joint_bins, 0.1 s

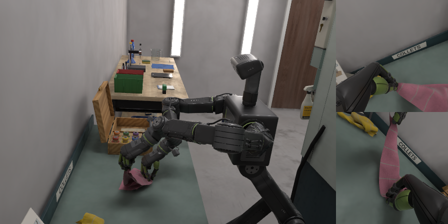R joints 84 9 -98 102 -137 79 -92, 458 79 16, 2 1 -100, 98 21 2, 0, tips 16 36 125, 24 50 125, 7 51 125, -10 40 64, -21 39 58. L joints 125 49 -125 110 -114 59 -93, 550 229 161, 12 -10 -99, -96 -26 -9, 0, tips 14 -40 126, 23 -44 124, 7 -53 128, -11 -43 56, -22 -41 51. Torso joints 392. Base. Camera 484 1286 792, -7 -93 -35, -100 5 7

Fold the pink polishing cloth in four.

129 128 129 129 129 129 128 0 128 128 128 128 128 128 128 128 128 128 128 126 128 129 127 128 128 128 128 128 128 128 0 128 128 128 128 128 128 128 128 128 128 128 128 128 128 128 128 128 128 128
